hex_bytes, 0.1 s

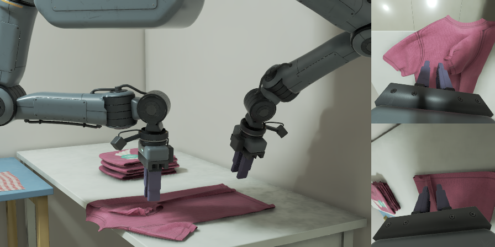R 145 361 1538, -20 91 37, 43 42 -80, 20. L -80 366 1327, -4 100 6, -31 -7 95, 20. Base. Camera 437, 0 15 99, 100 0 0

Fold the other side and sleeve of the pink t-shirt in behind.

800800800800800800CA0800800800800800800CA47FD8407CA
